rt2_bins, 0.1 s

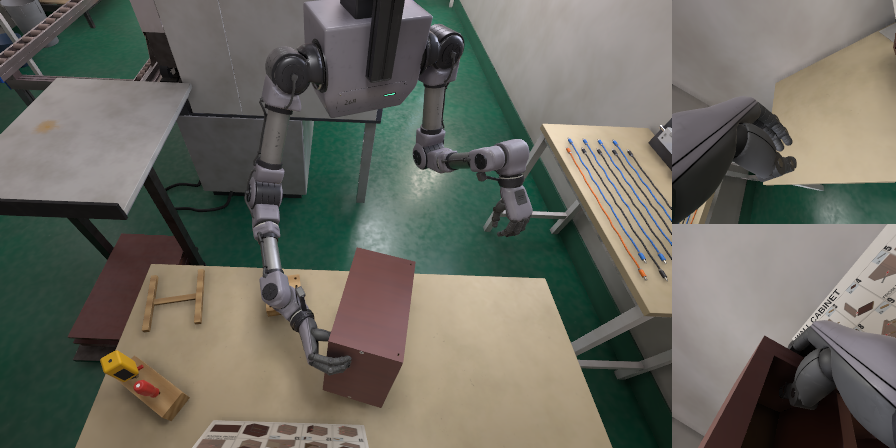R 646 -281 1041, 61 79 9, 79 -61 8, 10, tips 2 29 123, 21 54 123, 5 56 122, -12 57 121, -31 59 109. L 463 277 1065, 0 -1 -100, -100 -1 0, 16, tips 15 -31 124, 22 -62 125, 5 -62 125, -12 -63 122, -32 -64 110. Base. Camera 850 -413 1855, -56 24 -79, 35 94 3

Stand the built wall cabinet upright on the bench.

0 130 126 125 130 131 128 255 128 128 128 128 128 128 128 128 128 128 128 128 128 128 128 128 128 128 128 128 128 210 128 128 128 128 128 128 128 128 128 128 128 128 128 128 128 128 128 128
